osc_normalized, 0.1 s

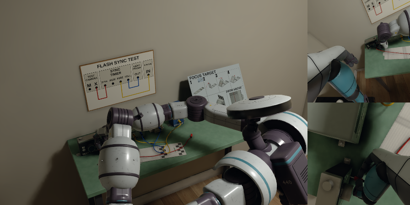R 959 263 37, 64 58 -50, -22 -49 -84, 0, tips 26 45 133, 28 70 135, 8 56 78. L 592 424 325, 0 0 -100, -100 0 0, 119, tips 22 14 152, 30 -130 154, 6 -130 154. Base. Camera -294 1024 1162, 62 -61 -50, -72 -69 -6

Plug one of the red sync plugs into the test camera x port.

[0.012, -0.004, 0.000, 0.000, 0.000, 0.000, 1.00, 0.000, 0.000, 0.000, 0.000, 0.000, 0.000, 0.000, 0.000, 0.000, 0.000, 0.000, 0.000, 0.000, 0.000, 0.000, -1.00, 0.000, 0.000, 0.000, 0.000, 0.000, 0.000, 0.000, 0.000, 0.000, 0.000, 0.000, 0.000]
